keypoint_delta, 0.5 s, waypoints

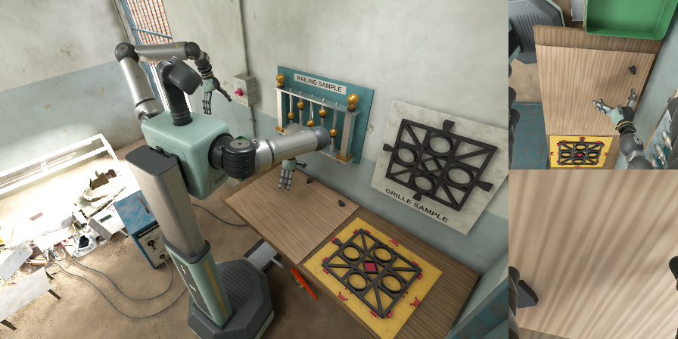R 107 984 1117, -2 100 0, -41 0 -91, 126, tips 0 -75 145, 23 101 131, 0 73 147, -23 103 129. L -247 570 1270, 17 98 -7, 74 -8 67, 126, tips 0 76 145, 23 -74 147, 0 -74 147, -23 -74 147. Base. Camera 1058, -6 63 78, 100 10 0

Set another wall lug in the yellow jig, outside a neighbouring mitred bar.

R453513579511500496502501501t500500500i500502498m500499500r500500500 L499500500 B500500500
